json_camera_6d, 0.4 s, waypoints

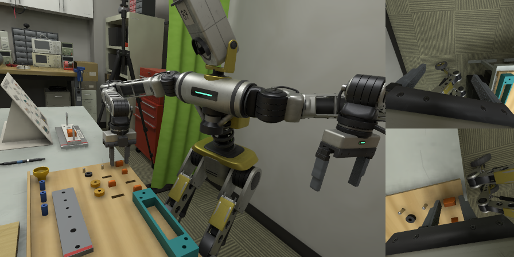R -280 125 859, -11 95 30, 82 -8 56, 43. L 326 122 514, -11 95 30, -94 0 -34, 110. Base. Camera 441, 11 -95 -30
{"right": {"position": [-0.280, 0.125, 0.859], "rotation": [-0.560, -0.308, 0.769, 0.821, -0.085, 0.564], "gripper": 0.043}, "left": {"position": [0.326, 0.122, 0.514], "rotation": [0.317, 0.315, -0.895, -0.942, -0.003, -0.335], "gripper": 0.110}, "base": [0.000, 0.000, 0.000]}

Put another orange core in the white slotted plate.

{"right": {"position": [-0.280, 0.128, 0.860], "rotation": [-0.553, -0.308, 0.774, 0.826, -0.082, 0.558], "gripper": 0.043}, "left": {"position": [0.326, 0.122, 0.514], "rotation": [0.317, 0.315, -0.895, -0.942, -0.003, -0.335], "gripper": 0.110}, "base": [0.000, 0.000, 0.000]}
